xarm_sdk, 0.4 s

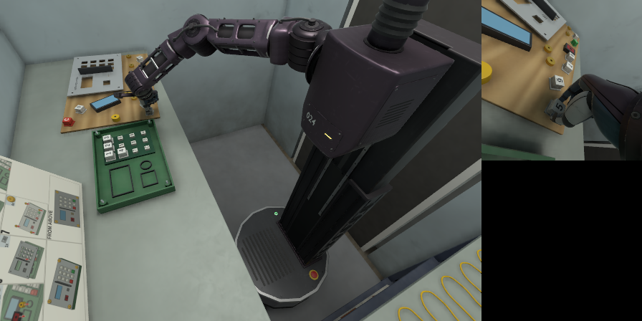R 442 -576 881, 0 0 -100, -26 -97 0, 12, tips 13 22 105, 13 55 106, 5 36 62, -9 34 55, -18 33 50. Base. Camera 474 263 1501, -33 -55 -77, -90 43 7
arm.set_servo_cartesian([442.5, -575.8, 881.2, -179.9, 0.2, -14.9])
arm.set_gripper_position(123)
arm.move_thumb(12.9, 21.7, 104.7)
arm.move_index(12.7, 55.4, 105.7)
arm.move_middle(5.4, 36.4, 62.2)
arm.move_ring(-8.5, 33.8, 55.3)
arm.move_little(-17.7, 33.0, 50.1)
base.move(0.0, 0.0, 0.0)

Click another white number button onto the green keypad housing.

arm.set_servo_cartesian([446.0, -571.0, 917.6, -179.9, 0.3, -14.4])
arm.set_gripper_position(0)
arm.move_thumb(13.9, 37.7, 99.7)
arm.move_index(14.7, 40.4, 100.7)
arm.move_middle(5.5, 36.5, 57.0)
arm.move_ring(-8.5, 33.7, 51.3)
arm.move_little(-16.9, 33.0, 47.3)
base.move(-0.1, -0.1, 0.0)
